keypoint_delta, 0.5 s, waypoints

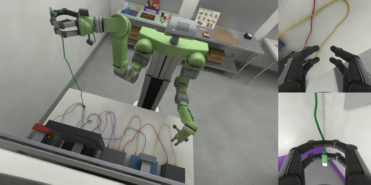R -288 276 484, -98 -2 -20, 20 0 -98, 0, tips 19 -7 129, 18 4 130, -18 12 128, -18 -13 129. L 438 989 270, 3 100 -4, 80 0 60, 28, tips 19 22 146, 18 -22 146, -18 -22 146, -18 22 146. Base. Camera 1124, 11 81 58, 99 -14 0

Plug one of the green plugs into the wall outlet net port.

R500500500t499522482i500468467m500468473r500533472 L500500500504500503497500497t500500500i500500500m500500500r500500500 B500500500
